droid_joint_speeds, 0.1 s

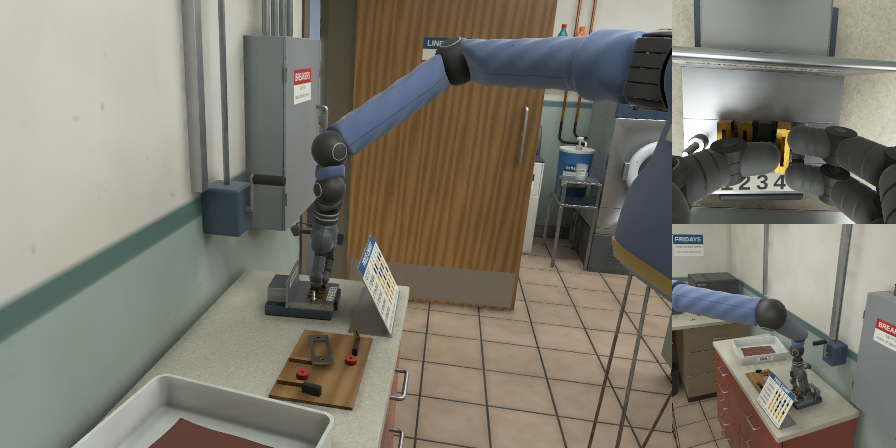R joints 95 65 -124 100 -60 -10 -138, 688 -575 66, 8 -10 -99, -15 -99 9, 4, tips 0 -14 159, 15 12 160, -15 12 160. Torso joints 908. Camera 676 745 650, -2 -95 -30, -100 1 3

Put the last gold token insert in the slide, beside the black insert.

[-0.01, 0.00, 0.00, 0.01, 0.00, -0.01, 0.01, 1.00, 0.000, 0.000, 0.000, 0.000, 0.000, 0.000, 0.000, 0.000, 0.000, 0.000]
